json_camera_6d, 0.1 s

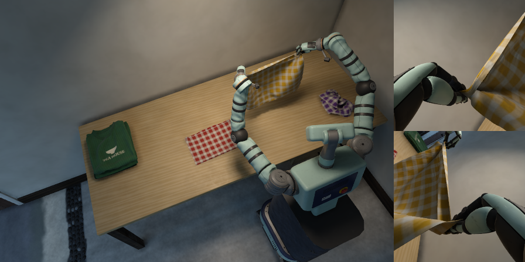R 561 -431 1547, -20 13 97, -96 -21 -17, 0, tips 13 36 105, 19 41 105, 4 39 105. L 237 -301 1505, 8 9 99, 4 99 -9, 0, tips 9 -36 105, 18 -39 104, 3 -41 106. Base. Camera 2394, -9 -50 -86
{"right": {"position": [0.561, -0.431, 1.547], "rotation": [-0.184, 0.968, -0.169, -0.962, -0.213, -0.173], "gripper": 0.000, "thumb": [0.013, 0.036, 0.105], "index": [0.019, 0.041, 0.105], "middle": [0.004, 0.039, 0.105]}, "left": {"position": [0.237, -0.301, 1.505], "rotation": [0.996, -0.050, -0.076, 0.043, 0.995, -0.093], "gripper": 0.000, "thumb": [0.009, -0.036, 0.105], "index": [0.018, -0.039, 0.104], "middle": [0.003, -0.041, 0.106]}, "base": [0.000, 0.000, 0.000]}

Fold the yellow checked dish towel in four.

{"right": {"position": [0.562, -0.431, 1.548], "rotation": [-0.185, 0.968, -0.169, -0.962, -0.213, -0.172], "gripper": 0.000, "thumb": [0.017, 0.070, 0.087], "index": [0.014, 0.019, 0.093], "middle": [0.005, 0.028, 0.099]}, "left": {"position": [0.237, -0.301, 1.505], "rotation": [0.996, -0.050, -0.076, 0.043, 0.995, -0.093], "gripper": 0.000, "thumb": [0.017, -0.068, 0.087], "index": [0.014, -0.019, 0.093], "middle": [0.004, -0.027, 0.098]}, "base": [0.000, 0.000, 0.000]}
